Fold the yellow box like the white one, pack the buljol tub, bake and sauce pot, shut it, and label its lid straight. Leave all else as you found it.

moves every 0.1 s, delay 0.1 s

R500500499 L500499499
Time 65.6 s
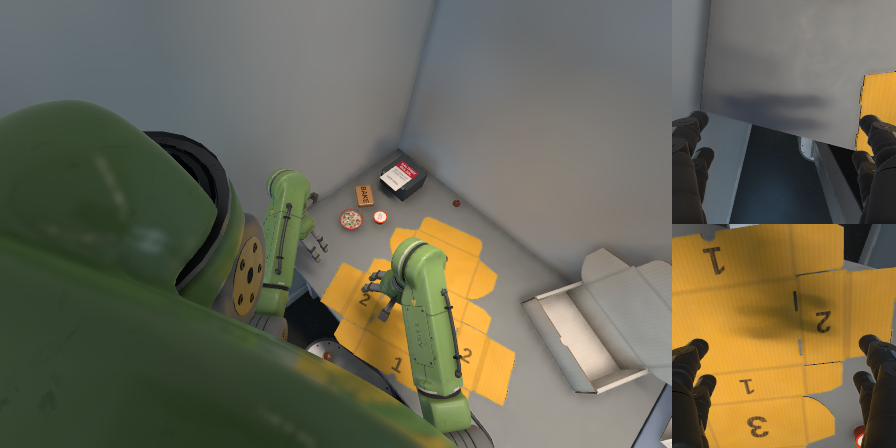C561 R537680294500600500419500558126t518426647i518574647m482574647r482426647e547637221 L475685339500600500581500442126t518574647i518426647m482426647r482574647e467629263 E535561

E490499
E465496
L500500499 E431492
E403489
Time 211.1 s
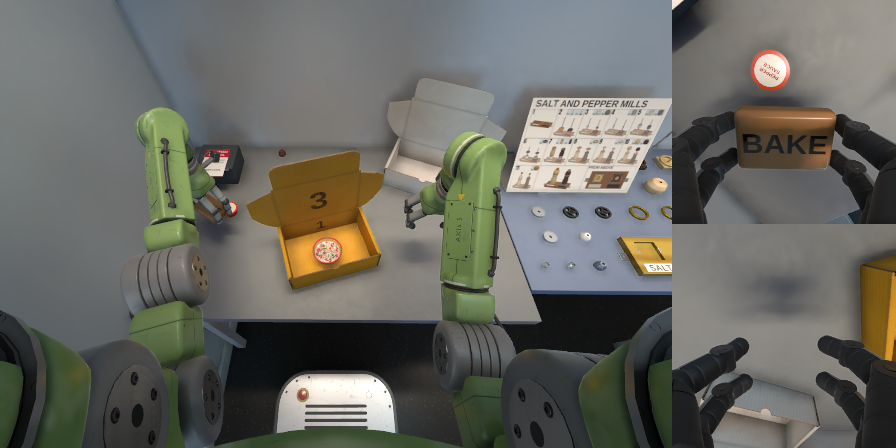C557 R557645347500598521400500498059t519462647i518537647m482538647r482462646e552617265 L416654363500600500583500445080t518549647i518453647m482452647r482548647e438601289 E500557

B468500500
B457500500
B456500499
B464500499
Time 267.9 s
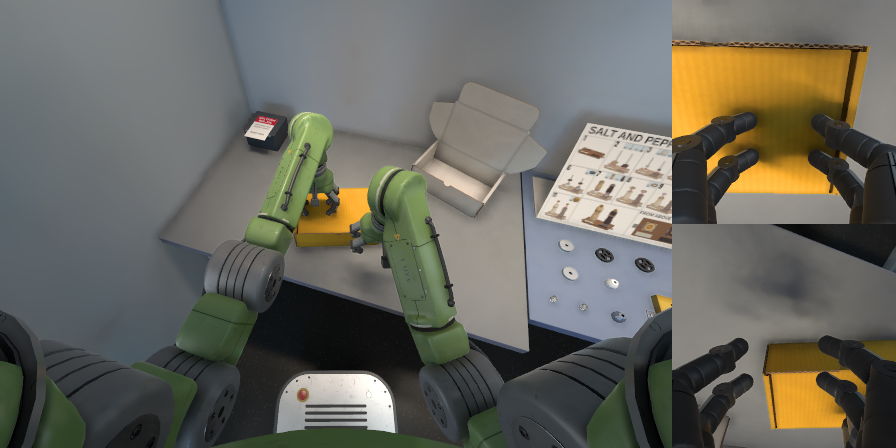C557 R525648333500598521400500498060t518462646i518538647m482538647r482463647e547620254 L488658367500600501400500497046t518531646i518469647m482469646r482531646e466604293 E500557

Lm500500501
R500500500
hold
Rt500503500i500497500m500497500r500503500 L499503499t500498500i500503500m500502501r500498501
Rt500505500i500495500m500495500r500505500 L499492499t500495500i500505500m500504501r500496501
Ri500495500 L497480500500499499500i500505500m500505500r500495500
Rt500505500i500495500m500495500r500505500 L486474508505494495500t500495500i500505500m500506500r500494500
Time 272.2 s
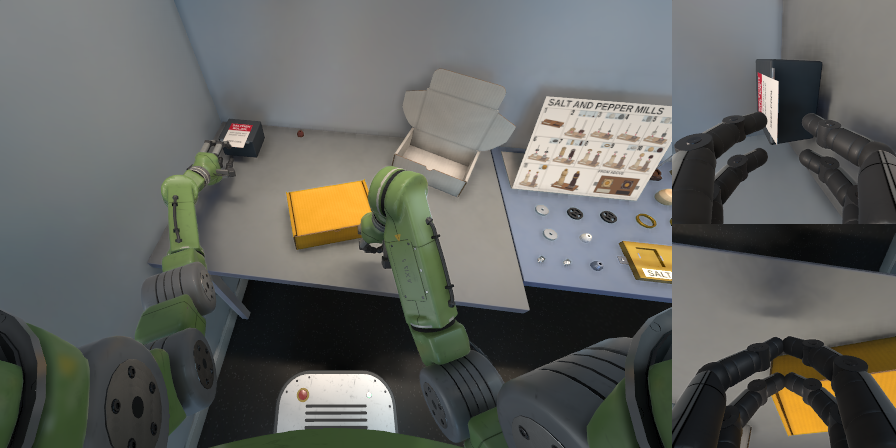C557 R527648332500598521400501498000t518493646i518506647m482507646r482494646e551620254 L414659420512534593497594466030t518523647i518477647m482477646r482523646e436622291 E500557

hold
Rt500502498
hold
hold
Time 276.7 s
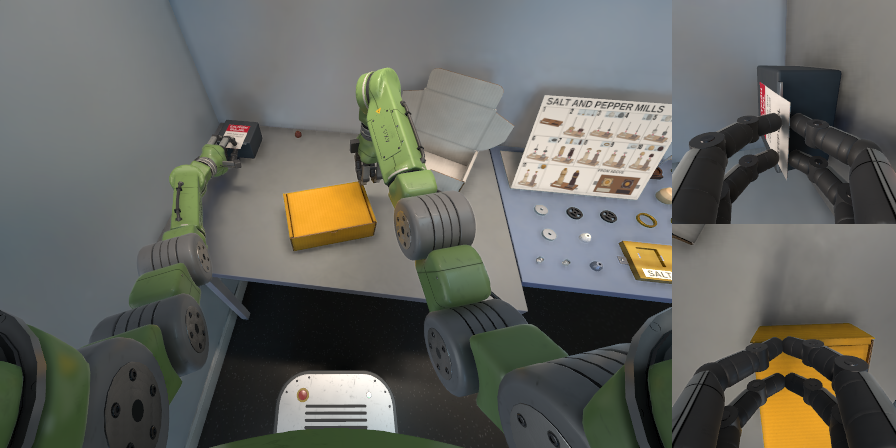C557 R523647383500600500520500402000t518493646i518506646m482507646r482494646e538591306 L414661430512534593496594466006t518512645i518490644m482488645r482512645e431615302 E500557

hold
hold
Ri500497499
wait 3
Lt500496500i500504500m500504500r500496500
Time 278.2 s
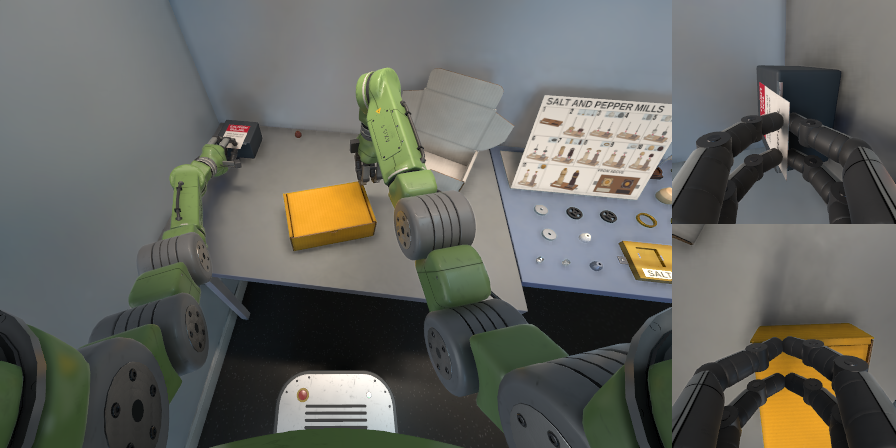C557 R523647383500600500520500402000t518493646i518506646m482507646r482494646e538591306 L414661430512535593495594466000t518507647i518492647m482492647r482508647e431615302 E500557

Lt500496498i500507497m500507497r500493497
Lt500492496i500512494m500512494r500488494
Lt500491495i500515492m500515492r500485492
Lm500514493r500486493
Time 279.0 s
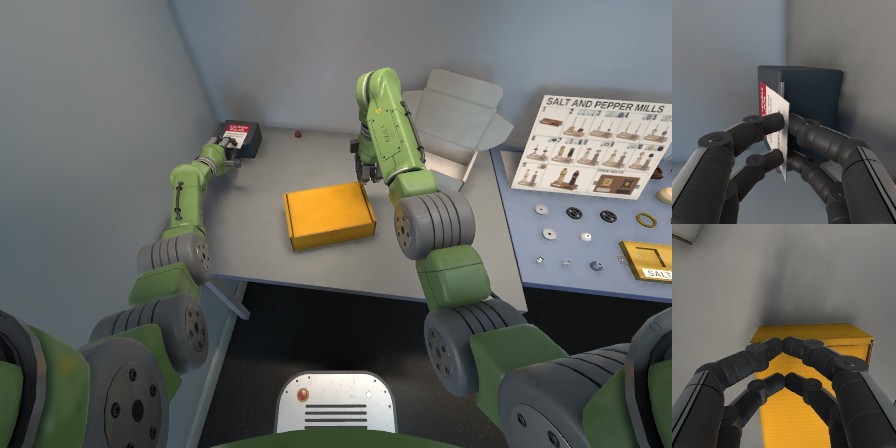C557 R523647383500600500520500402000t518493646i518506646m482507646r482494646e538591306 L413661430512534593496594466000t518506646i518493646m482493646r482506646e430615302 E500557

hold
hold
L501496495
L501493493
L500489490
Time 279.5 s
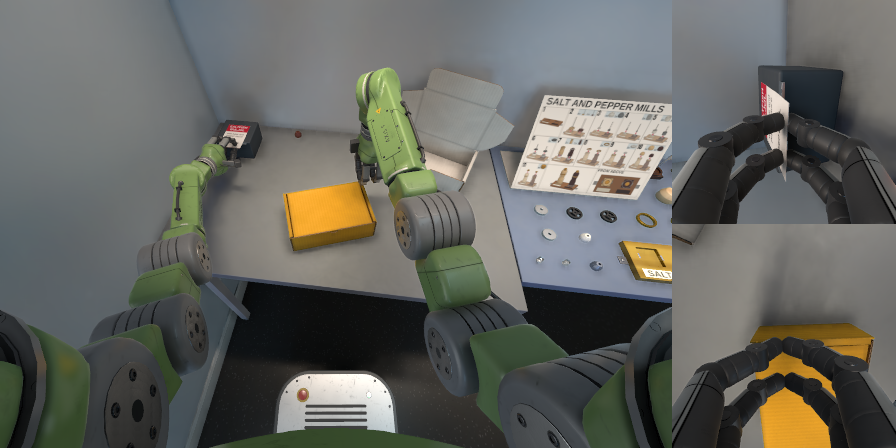C557 R523647382500600500520500402000t518493646i518506646m482507646r482494646e538591306 L414660430512534593496594466000t518506646i518494646m482494646r482506646e431615301 E500557

L499483487
L500479486
L500478487
L500474488502500500500
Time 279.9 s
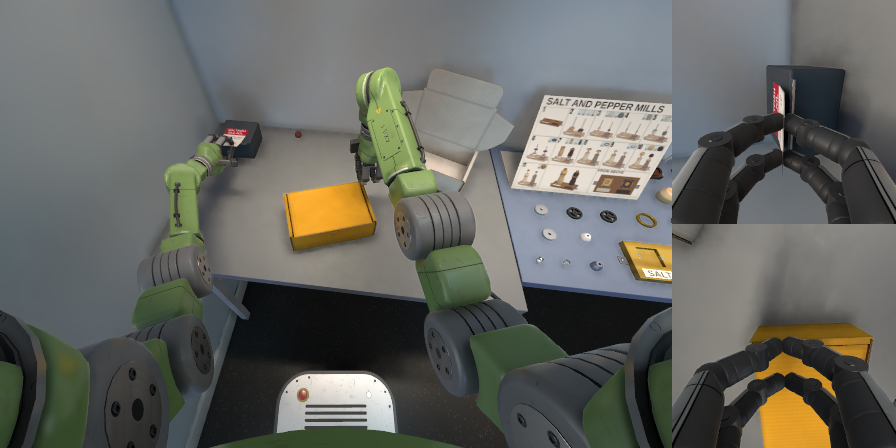C557 R523646383500600500520500402000t518493646i518506646m482507646r482494646e538591307 L413655425512535593495594466000t518505645i518493646m482493646r482505645e432617296 E500557

Rr500503498 L500471488503500500500
Ri500497499m500497498 L502466488504500499500
L507465486505500499500
L524473483505498500500
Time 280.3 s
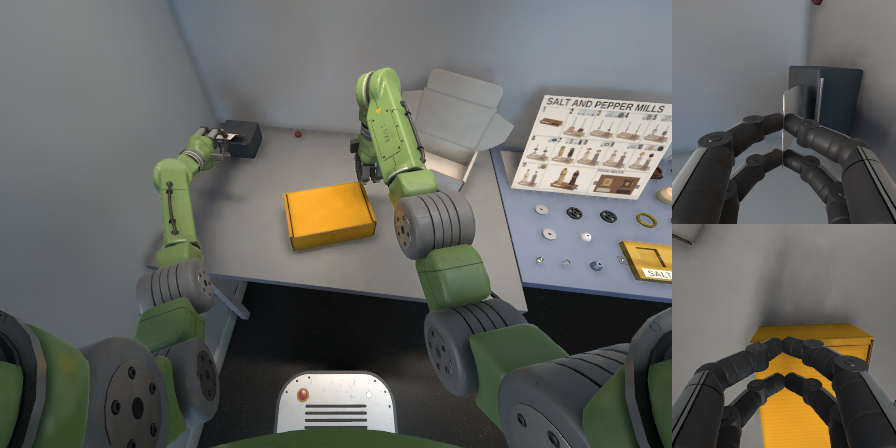C557 R523647383500600500520500402000t518493646i518506646m482507646r482494646e538591306 L413643420512531594496595469000t518505645i518493646m482493646r482505645e434617289 E500557

L542484480504495500500
L553493478503494500500
L556498478502494500500
L556500479502494500500
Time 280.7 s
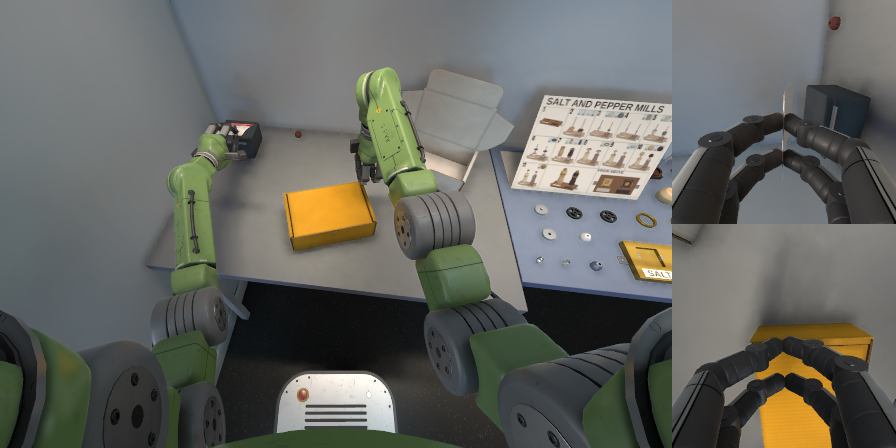C557 R523647383500600500520500402000t518493646i518506646m482507645r482494646e538591307 L428635412506526596498596474000t518505645i518493646m482493646r482505645e443620277 E500557

R500499499 L555501479502494500500
L555502477502495500500i500514493m500514493r500490496
L554501475502495500500
L551500472502495500500
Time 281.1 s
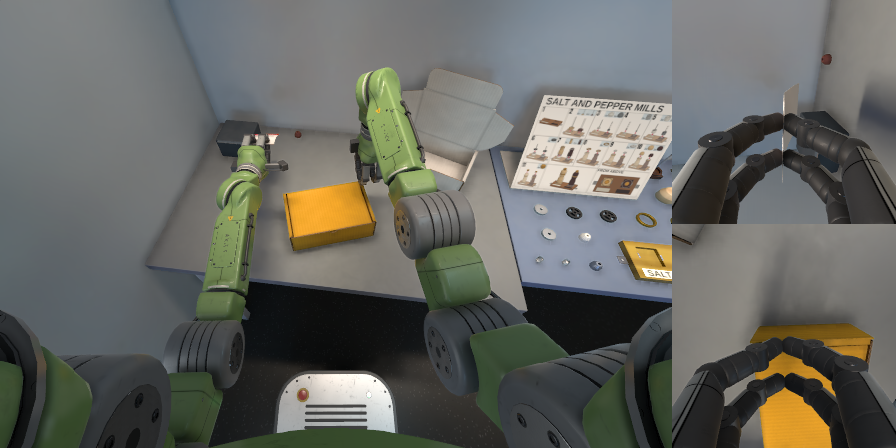C557 R522647383500600500520500402000t518493646i518506646m482507645r482494646e537591307 L451636403498524597500597476000t518505645i518494646m482494646r482505645e452619265 E500557

L546501468501495500500
L541502463501495500500
L538502460501495500500
Ri500496498 L536503458501495500500
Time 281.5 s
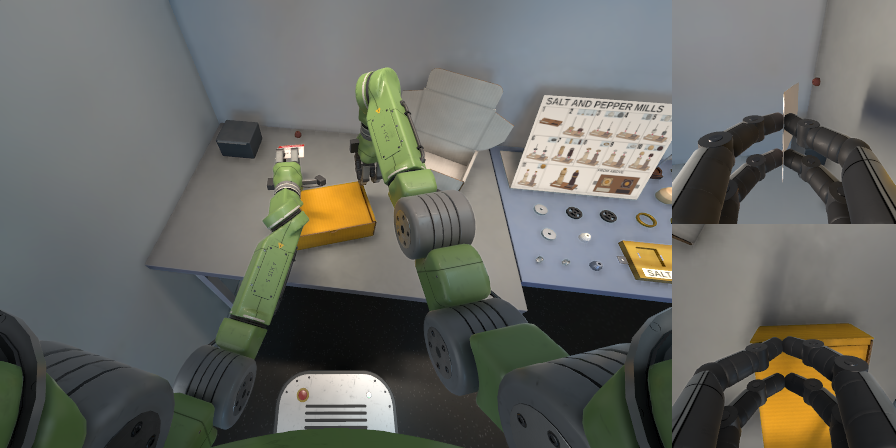C557 R522647383500600500520500402000t518493646i518506646m482507645r482494646e537591307 L472636389491523597502597477000t518505645i518494646m482494646r482506645e455625254 E500557

L535503457501495500500
L535503457501495500500
L534503458501496500500
L531503463500496500500
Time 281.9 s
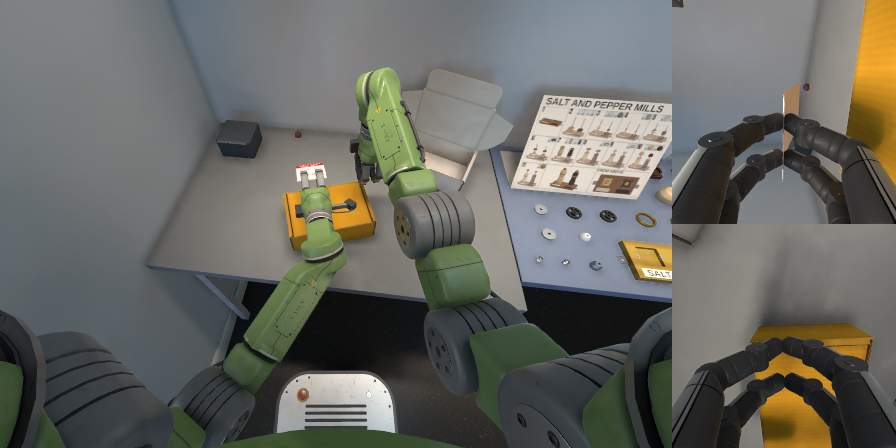C557 R522647383500600500520500402000t518493646i518506646m482507645r482494646e537591307 L487637371484521596503598479000t518505645i518494646m482494646r482506645e454628247 E500557

L525503469500496500500
L514501482
L504501495
L500501500
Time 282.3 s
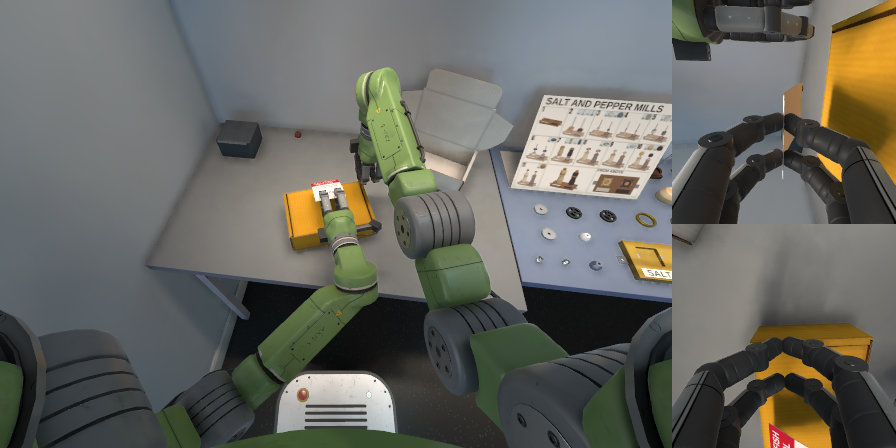C557 R522647383500600500520500402000t518493646i518506646m482507645r482494646e537591307 L498638358480520596504598480000t518505645i518494646m482494646r482506645e454629246 E500557

Rm500496499
hold
hold
Rr500504499 L499500499
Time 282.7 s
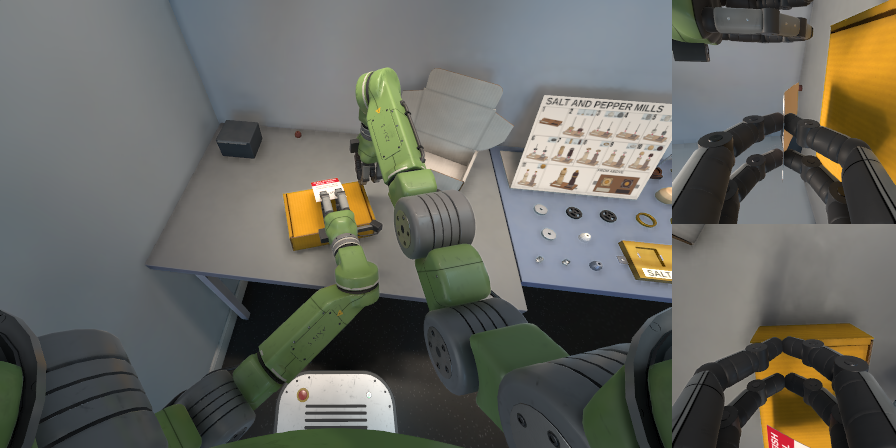C557 R522647383500600500520500402000t518493646i518506646m482507646r482494646e537591307 L498639358479521596504598480000t518505645i518494646m482494646r482506645e454629246 E500557

L499501500
hold
hold
Lt500494497i500515492
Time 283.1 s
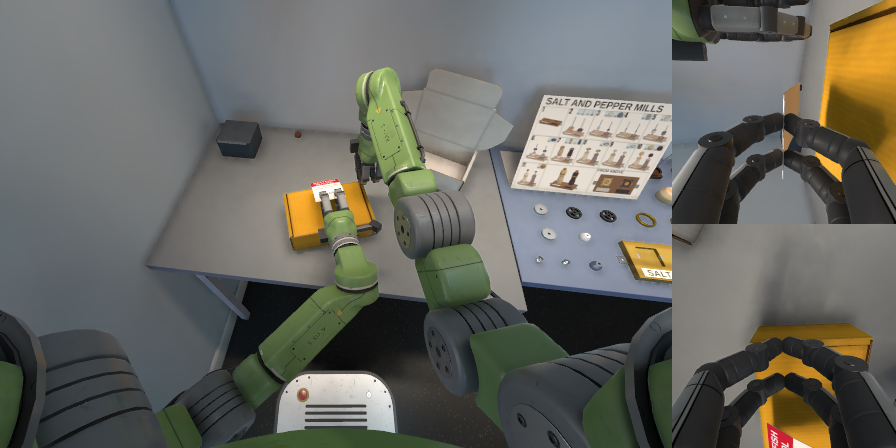C557 R522647383500600500520500402000t518493646i518506646m482507646r482494646e537591307 L498639358479521596504598480000t518505645i518494646m482494646r482506645e454629246 E500557

hold
L500502499
L500507499
Ri500497499 L500512499
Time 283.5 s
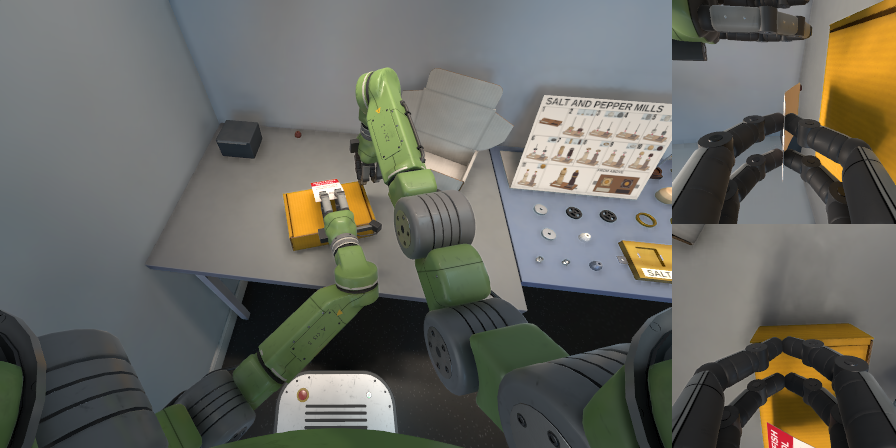C557 R522647383500600500520500402000t518493646i518506646m482507646r482494646e537591307 L498639358479521596504598480000t518506645i518494646m482494646r482506645e454630246 E500557

L500517500
R495500498 L500518500499500500500
R485502496 L500516499498500500500
R475503493 L500513498496500499500
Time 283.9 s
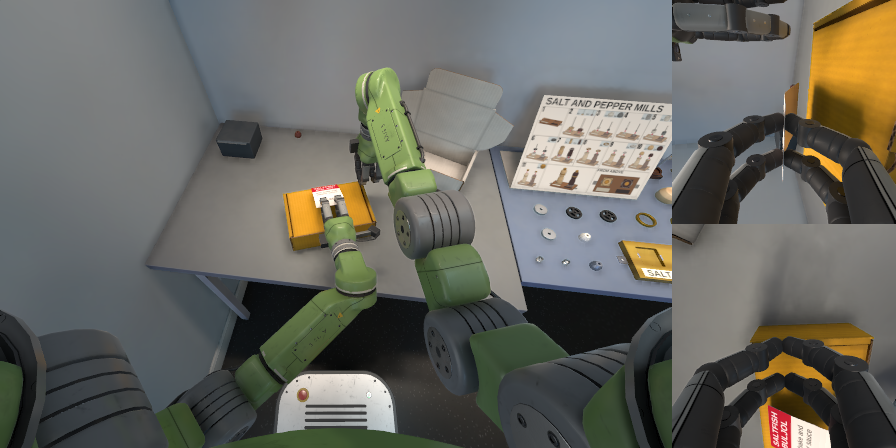C557 R522647383500600500520500402000t518493646i518506646m482507646r482494646e537591307 L498646359479521596504598479000t518506645i518494646m482494646r482506645e454631246 E500557

R466504491500499500500 L500510497494500498500
R462505490 L500508497492500498500
R461505491 L500507497489500498500
R464506491 L500504498487500497500
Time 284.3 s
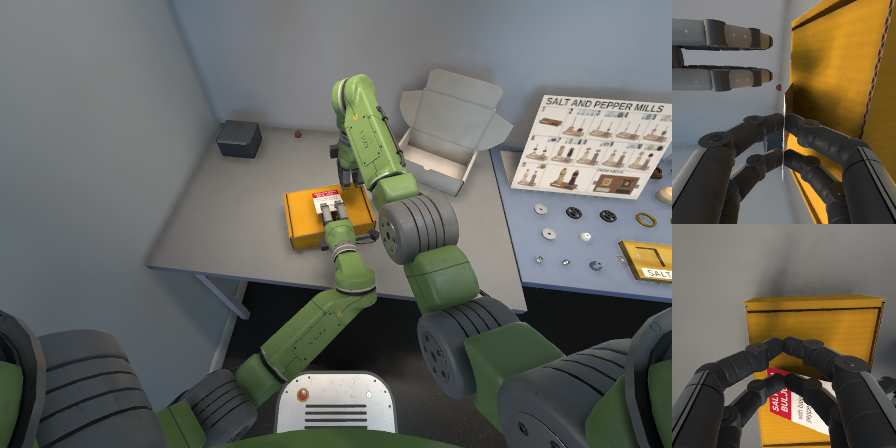C557 R508649380500600500521500402000t518493646i518506646m482507646r482494646e531592306 L498652358480530593506596471000t518506645i518494646m482494646r482506645e454631246 E500557

R469509492 L501503498487500497500
R478512493r500503498 L501501498490500498500
R490515495 L501500499
R498515496
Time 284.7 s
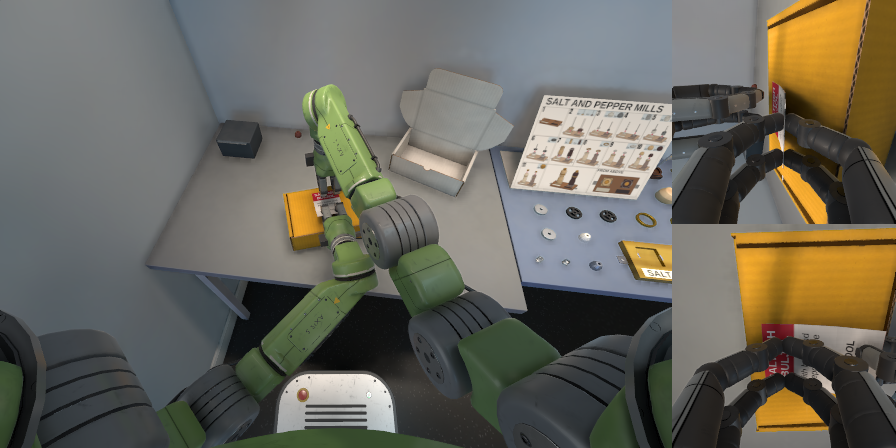C557 R495653377500600500521500402000t518493646i518506646m482507646r482494646e524594305 L498654357481546587510589455000t518506645i518494646m482494646r482506645e456628248 E500557

R501512497m500497499
R501509498
R501507499
R501509499i500496499
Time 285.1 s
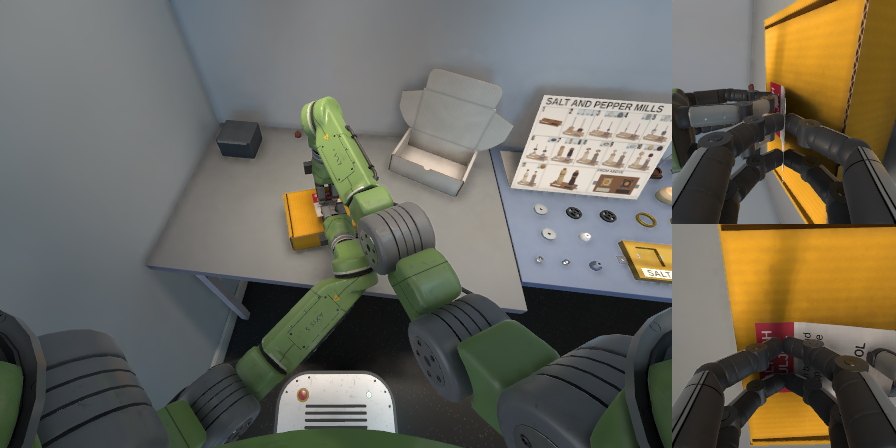C557 R494658376500600500521500402000t518493646i518506646m482506646r482493646e524597305 L498654357481547586510588454000t518506645i518494646m482494646r482506646e456628248 E500557

R501510499t500508497i500489495m500490495r500511495e500500500
R501511498t500519490i500473484m500474485r500526485
Rt500528482i500461471m500462472r500538472
R501510497t500528482i500460470m500462472r500538472
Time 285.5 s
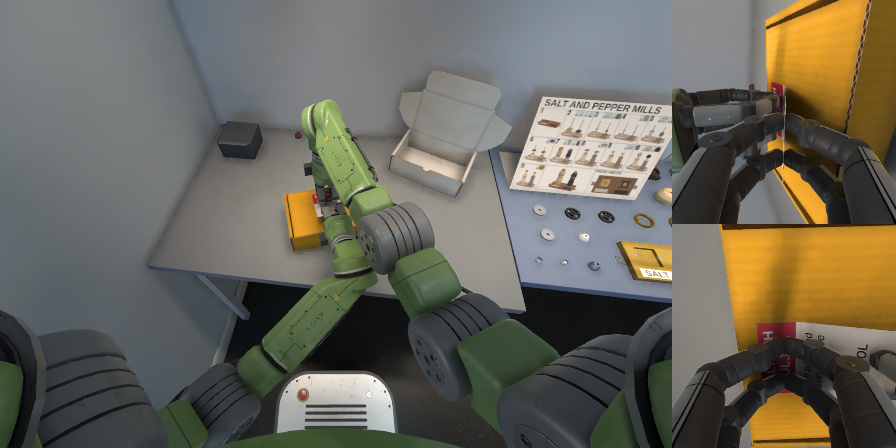C557 R494660377500600501521501402000t518495645i518505645m482506645r482495645e524597306 L498655358481547586510588454000t518506645i518494646m482494646r482506646e456628249 E500557

hold
hold
hold
L500500500
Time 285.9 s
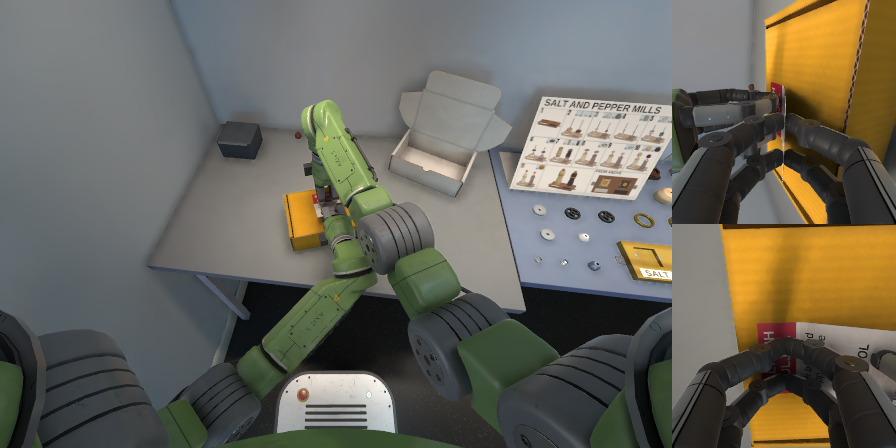C557 R494660377500600501521501402000t518496644i518505645m482505645r482496644e524597306 L498655358481547586510588454000t518506645i518494646m482494646r482506646e456628249 E500557

Rt500528482i500459470m500462472
hold
hold
Lt500496498i500509496m500508496r500493497
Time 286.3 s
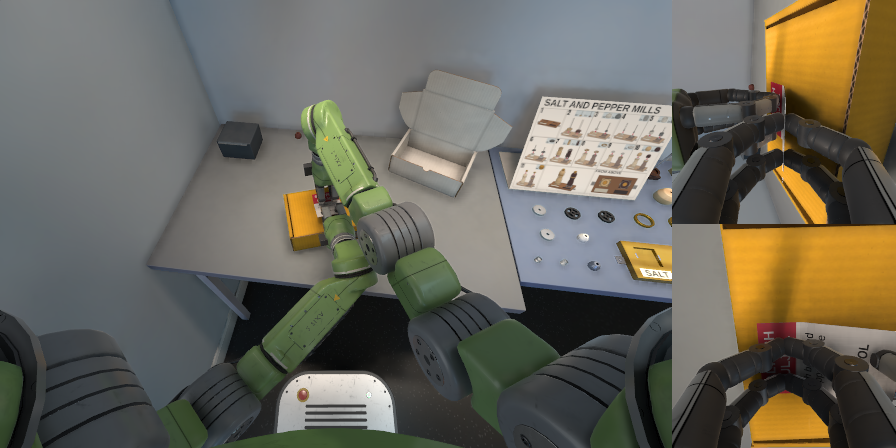C557 R494660377500600501521501402000t518496644i518505645m482505645r482496644e524597306 L498655358481547586510588454000t518506645i518494646m482494646r482506646e456628249 E500557

Lt500499500i500502500m500501500r500499500
Lt500501500i500499500m500499500r500501500
Lt500502500i500499500m500499500r500502500
Lt500502500i500498500m500498500r500502500
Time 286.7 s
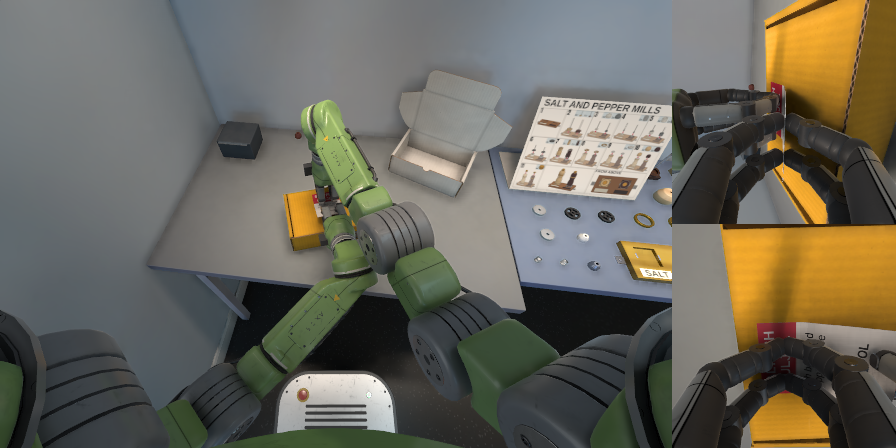C557 R494660377500600501521501402000t518496644i518505645m482505645r482496644e524597306 L498655358481547586510588454000t518507646i518493646m482493646r482507646e456628249 E500557

Lt500503500i500497500m500497500r500503500
Lt500509500i500492500m500492500r500509500
Lt500510500i500492500m500492500r500511500
Lt500510500r500510500
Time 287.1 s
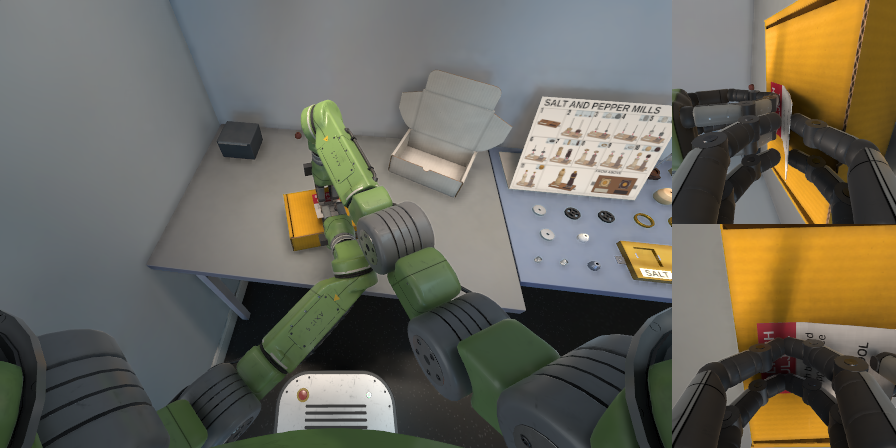C557 R494660377500600501521501402000t518496644i518505645m482505645r482496644e524597306 L498655358481547586510588454009t518513646i518488646m482488646r482512646e456628249 E500557

Lt500507501r500507501
Lt500505501m500499500
Lt500495499i500508498m500508498r500495499
Lt500486495i500518493m500518493r500484494
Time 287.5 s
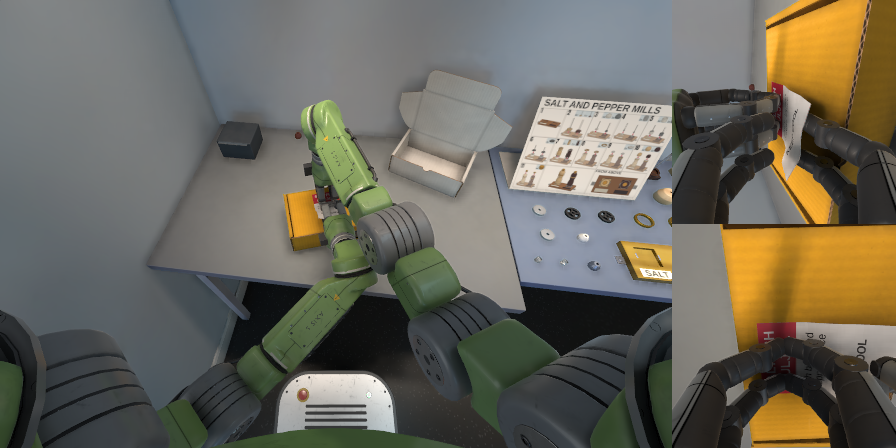C557 R494660377500600501521501402000t518496644i518505645m482505645r482496644e524597306 L498655358481547586510588454021t518521646i518484646m482484646r482517646e456628249 E500557

Lt500478492i500527487m500527487r500474488
Lt500485494i500519490m500519490r500479490
Lt500496499i500505498m500506498r500490496
Lt500501500i500500501m500501500r500496498
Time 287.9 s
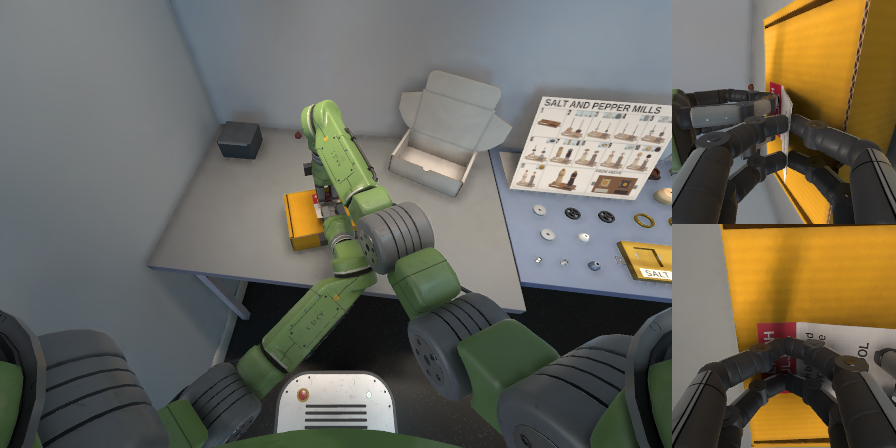C557 R494660377500600501521501402000t518496644i518505645m482505645r482496644e524597306 L498655358481547586510588454000t518509643i518497642m482496642r482508643e456628249 E500557

L501498497t500504501i500497501m500497501r500501500
L501498496t500505502i500495502m500495502r500503501
L501498495499501500500t500505501i500493502m500494502r500504501
L501498494t500503501i500493503m500494503r500503501
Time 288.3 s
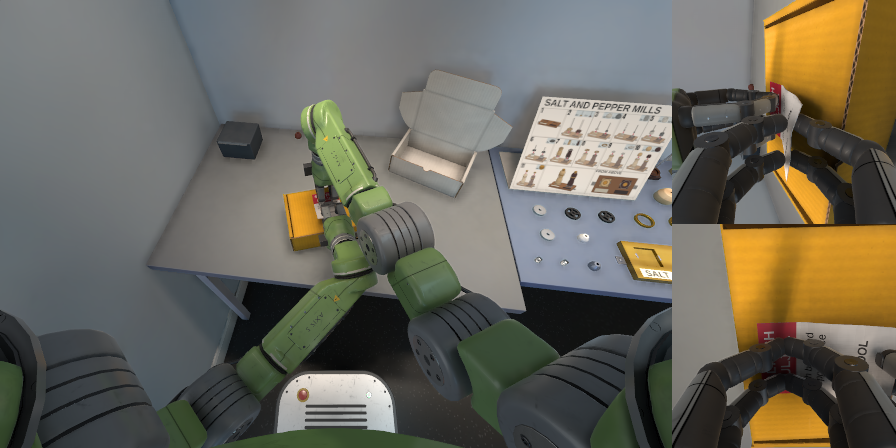C557 R494660377500600501521501402000t518496644i518505645m482505645r482496644e524597306 L498655358481547586510588454005t518515645i518494643m482493643r482512645e456628249 E500557

L501498494t500502500m500495502r500503500
L501498494500501499500i500496501m500496501
L502498493i500497501r500502500
L502499491499502500500m500498501r500502500
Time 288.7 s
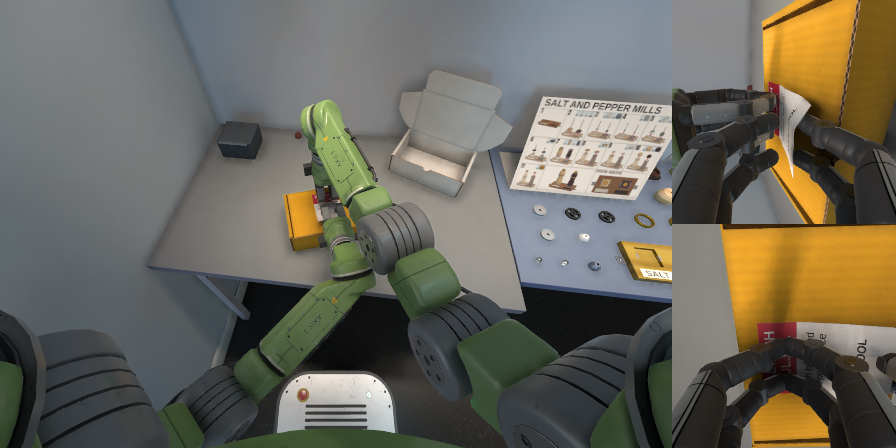C557 R494660377500600501521501402000t518496644i518505645m482505645r482496644e524597305 L498655356483548586510588453015t518518647i518488645m482487646r482515647e455628248 E500557

L502499488498504500500t501500500
L501498485497506500500i500499500m500498500
Rt500527483 L500497482497508500500t500499500i500497500m500497500
L499497482497509500500
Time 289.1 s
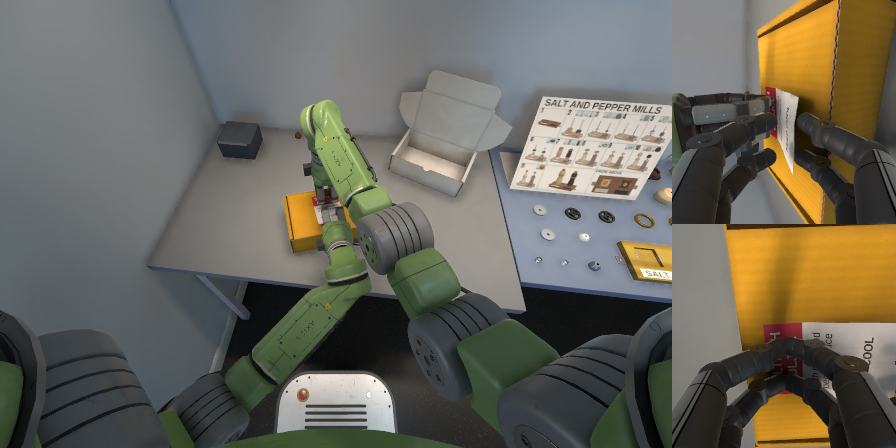C557 R494660377500600501521500402000t518497644i518505645m482505645r482496644e524597305 L498655353488550586506587451016t519518647i518486646m482485646r482518648e452628245 E500557

Ri500459470 L499497483497508500500r500499498
L499498486497506500500
hold
hold
